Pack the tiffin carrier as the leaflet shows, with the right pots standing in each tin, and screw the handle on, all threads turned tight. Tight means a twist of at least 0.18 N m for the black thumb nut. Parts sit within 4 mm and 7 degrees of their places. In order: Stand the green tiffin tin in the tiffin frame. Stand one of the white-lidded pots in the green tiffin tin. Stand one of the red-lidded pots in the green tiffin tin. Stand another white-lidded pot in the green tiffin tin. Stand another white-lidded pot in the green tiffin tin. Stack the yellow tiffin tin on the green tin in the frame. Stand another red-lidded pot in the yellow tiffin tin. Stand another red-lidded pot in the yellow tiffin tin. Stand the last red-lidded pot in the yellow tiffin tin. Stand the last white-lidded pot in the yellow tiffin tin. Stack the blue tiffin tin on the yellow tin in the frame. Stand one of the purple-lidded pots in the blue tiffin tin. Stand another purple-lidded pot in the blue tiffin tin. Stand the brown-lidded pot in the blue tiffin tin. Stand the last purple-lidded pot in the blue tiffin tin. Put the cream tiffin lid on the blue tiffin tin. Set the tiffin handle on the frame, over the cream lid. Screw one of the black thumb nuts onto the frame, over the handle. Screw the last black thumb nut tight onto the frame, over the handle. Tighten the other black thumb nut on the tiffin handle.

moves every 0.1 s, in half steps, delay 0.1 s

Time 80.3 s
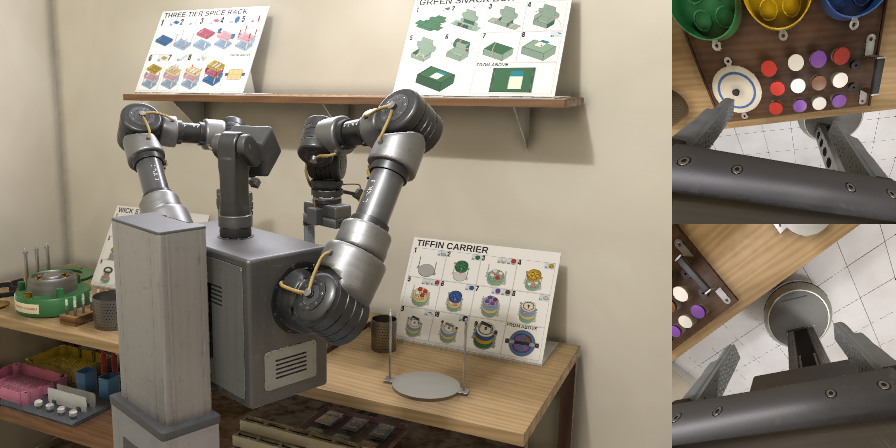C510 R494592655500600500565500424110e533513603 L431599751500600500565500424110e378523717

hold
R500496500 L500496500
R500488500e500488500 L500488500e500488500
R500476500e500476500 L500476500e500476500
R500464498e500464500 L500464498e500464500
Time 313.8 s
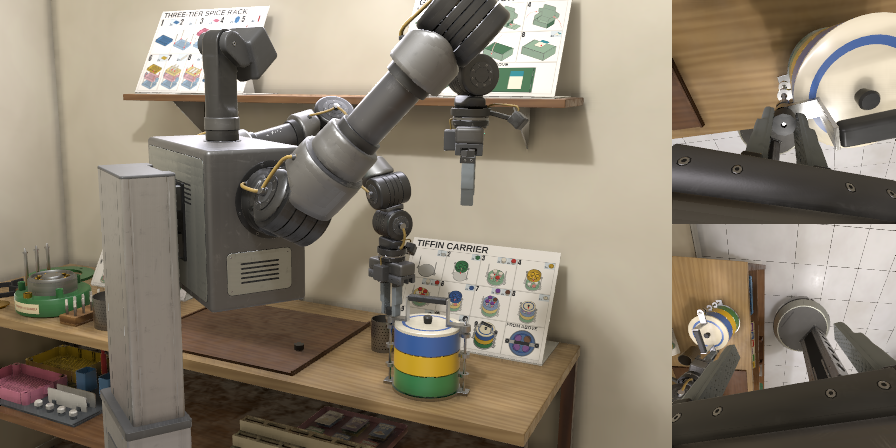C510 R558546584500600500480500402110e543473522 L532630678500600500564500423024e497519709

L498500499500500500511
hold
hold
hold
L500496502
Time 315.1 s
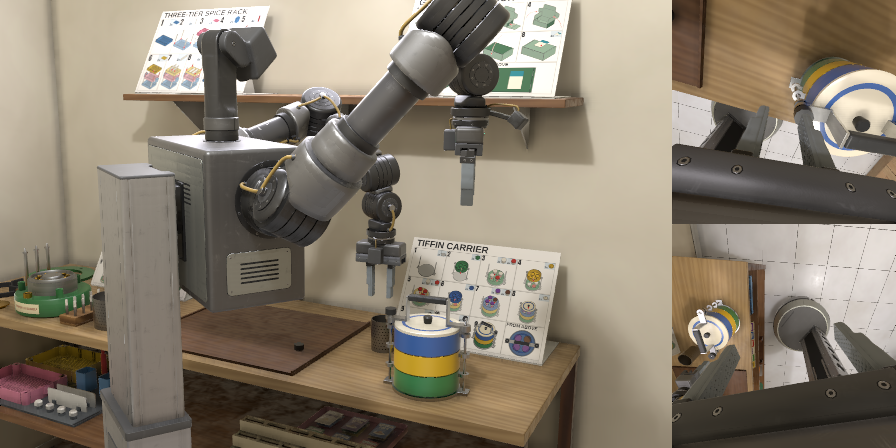C510 R558546584500600500480500402110e543473522 L526620682500600500591500459035e488514718

L452534539500390500500
L450534539500390500500e463534544
L452534539500390500500e458540547
L450534541500390500500e452554549
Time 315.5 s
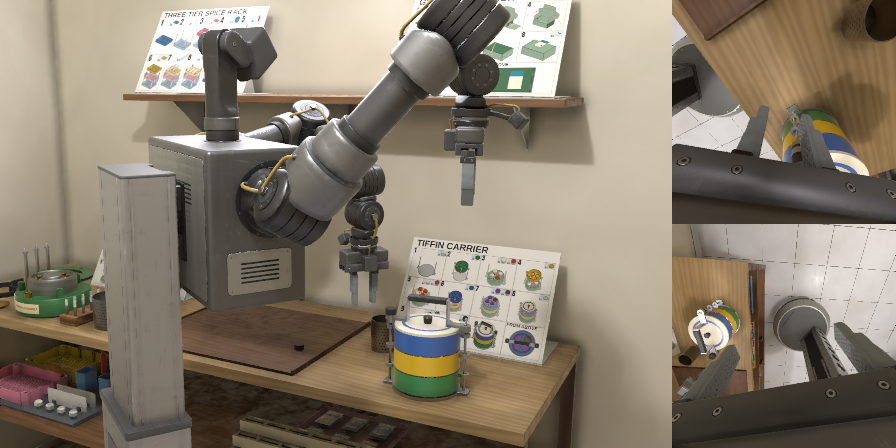C510 R558546584500600500480500402110e543473522 L515627692500600500590500543035e481522728

L452534541500392500500e446554550
L452534541500390500500e448544542
L454532538500392500500e451534535
L450534539500390500500e447534534
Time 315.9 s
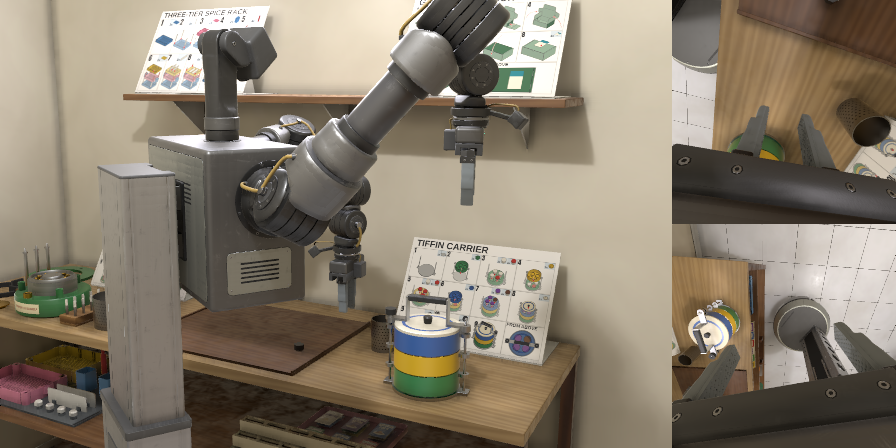C510 R558546584500600500480500402110e543473522 L506633699500600500543500590035e471532738

L452532539500392500500e444532532
L452534541500390500503e445534528
L452534541500390500500e443532527
L452534541500392500500e444528524
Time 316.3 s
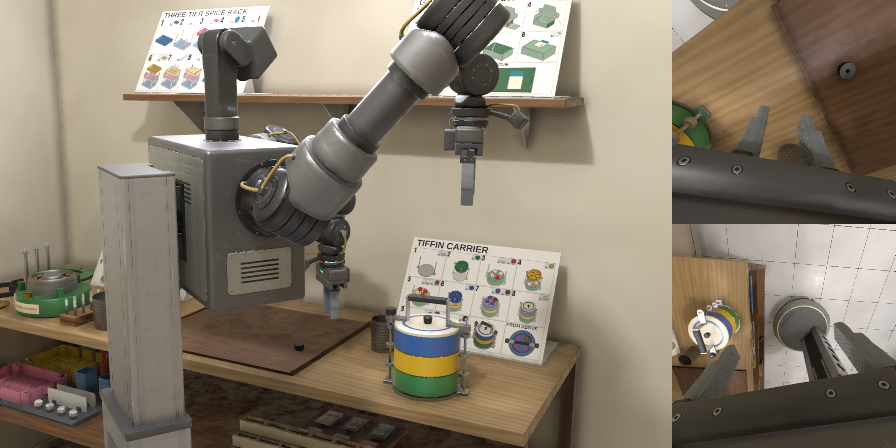C510 R558546584500600500480500402110e543473522 L495641708500600500458500591035e459539744

L452534539500392500500
L452534539500392502500
L452532539500390502500
L452534539500392500500e441526512
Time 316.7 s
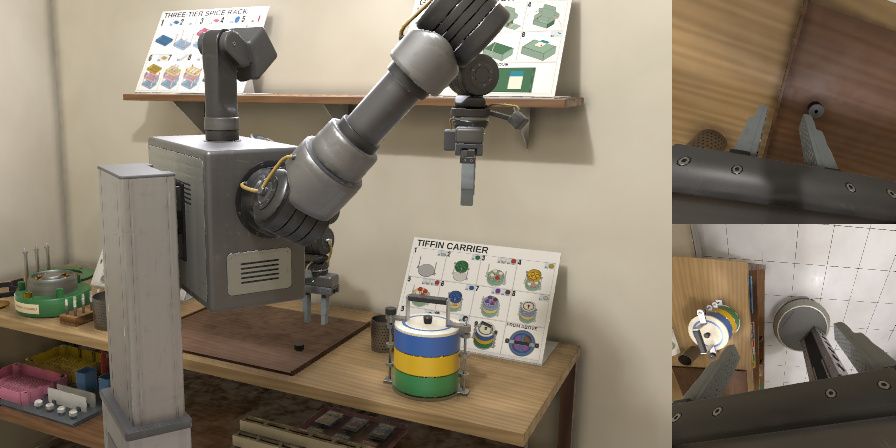C510 R558546584500600500480500402110e543473522 L486648716500600500407500536038e447545749

L457534535502398500500e447522511
L463534532500410500500e458518506
L476532520500444500500e474520502
L486530512500474500500
